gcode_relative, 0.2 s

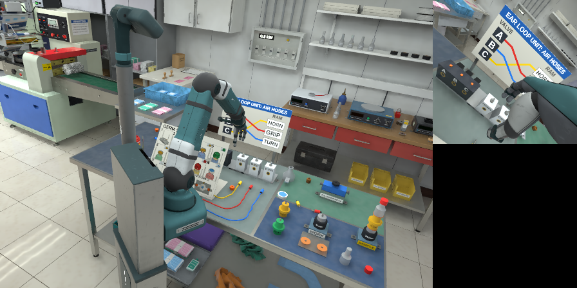R 557 280 1090, 0 0 -100, 88 47 0, 67, tips 15 6 125, 24 88 126, 6 88 125. Base. Camera -339 -770 1786, 52 72 -47, 84 -54 9

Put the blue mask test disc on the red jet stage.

G91 G1 X19.9 Y-35.9 Z-21.4 A-0.1 B0.3 C-4.2 S67.1
